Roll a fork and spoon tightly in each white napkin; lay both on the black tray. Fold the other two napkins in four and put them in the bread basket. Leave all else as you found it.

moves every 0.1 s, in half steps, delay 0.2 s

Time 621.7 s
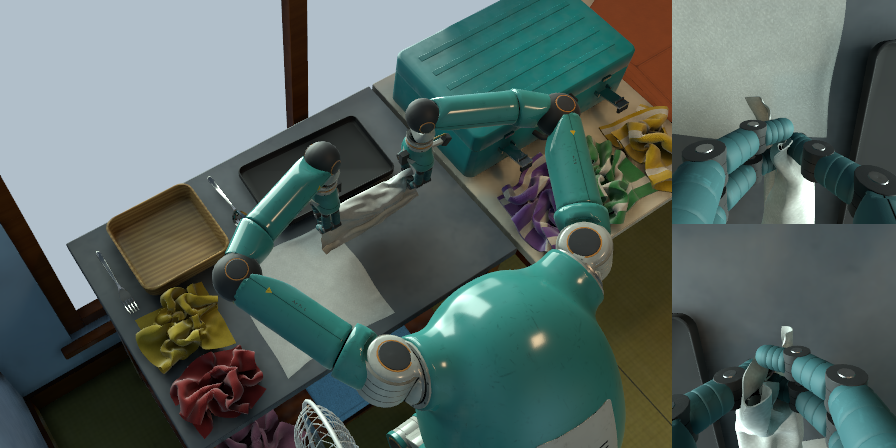C558 R556895526502600497552497414000t500479643i512490641m488492642e627845537 L504895497502600497449503586000t500509645i512498645m488495647e464842435

hold
hold
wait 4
R485496507502500502500 L487496507502500502500
R471492518506500504500 L473492514506500504500
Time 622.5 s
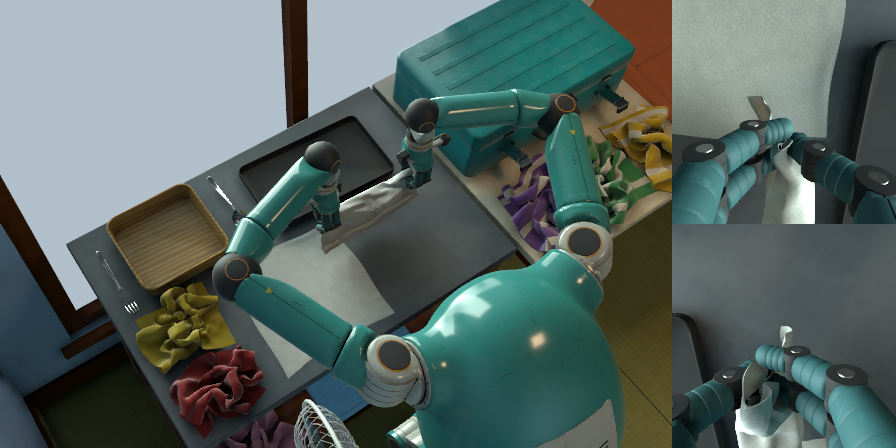C558 R556895527502600497552497414000t500479643i512490641m488492642e627845537 L504895497502600497449503586000t500509645i512498645m488495647e464842435

R458490527510500505500 L458488523510500505500
R451490532510500507500 L452488528512500505500
R449490536512500507500 L451488534512498507500
R451490540512500507500 L455490537511498509500
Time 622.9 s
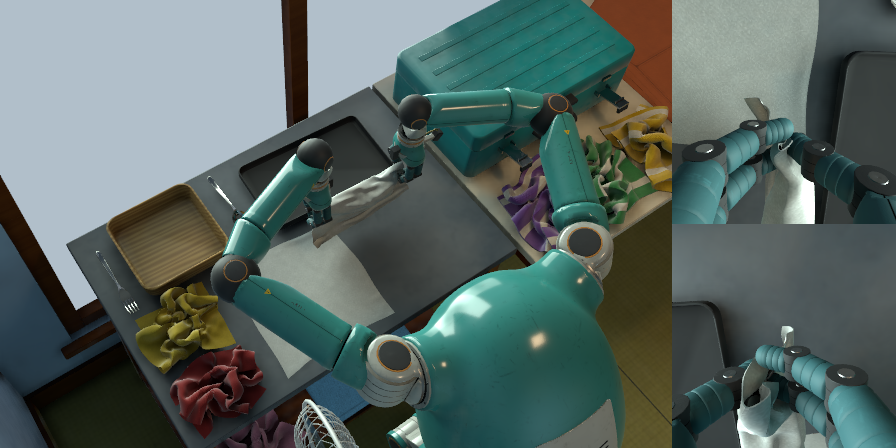C558 R549893531499600502552502414000t500479643i512490641m488492642e623844536 L497893500499600502449498586000t500509645i512498645m488495647e463842434

R457494543512500507500 L459494541511500509500
R462496545511500509500 L462496545512500507500
R464498549513500509500 L466498548513500507500
R466500552515500511500e486494497 L468500550515500509500
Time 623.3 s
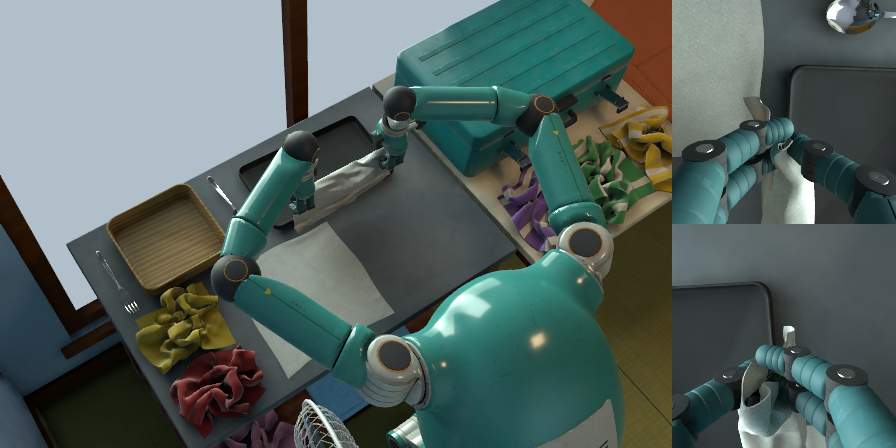C558 R539892540495599510551511415000t500479643i512490641m488492642e616844535 L488892509494599510449488585000t500509645i512498645m488495647e463841434

R468500552517500511500 L468502552515500511500
R470502552517500511500 L468502554517500511500
R468504552517500509500 L468502554517500509500
R468508552515500509500 L468506552515500509500
